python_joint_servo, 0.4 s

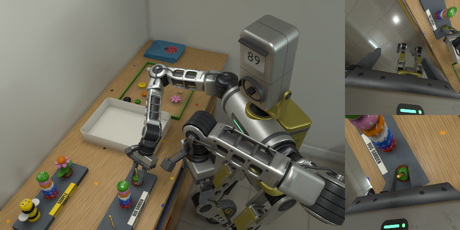R joints 82 46 -101 113 -124 54 46, 472 -111 61, 42 27 -87, 54 -84 0, 31. L joints 152 40 -119 101 136 -98 52, 358 186 399, 0 0 -100, 0 -100 0, 110. Torso joints 357. Base. Camera 563 589 1069, -24 -69 -69, -95 33 1
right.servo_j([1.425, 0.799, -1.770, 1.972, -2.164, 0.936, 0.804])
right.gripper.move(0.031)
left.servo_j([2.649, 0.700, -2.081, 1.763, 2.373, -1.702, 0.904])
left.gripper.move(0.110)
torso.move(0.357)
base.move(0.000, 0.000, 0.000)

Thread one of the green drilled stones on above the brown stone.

right.servo_j([1.424, 0.800, -1.770, 1.973, -2.164, 0.936, 0.803])
right.gripper.move(0.046)
